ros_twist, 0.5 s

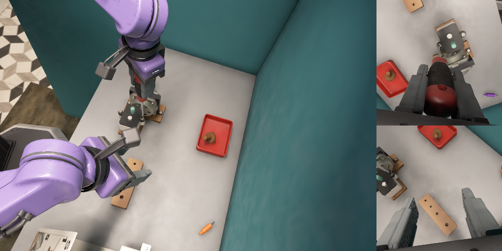R 591 -209 228, 42 41 -81, 70 -72 0, 60. L 584 -26 231, 0 0 -100, -66 75 0, 32. Camera 640 -404 788, 9 46 -88, 99 6 13

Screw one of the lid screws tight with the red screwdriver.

right_twist: {linear: {x: 0.000, y: 0.000, z: 0.000}, angular: {x: 0.00, y: 0.00, z: 0.00}}
right_gripper: {position: 0.060}
left_twist: {linear: {x: -0.002, y: -0.002, z: 0.000}, angular: {x: -0.02, y: 0.00, z: -2.03}}
left_gripper: {position: 0.001}
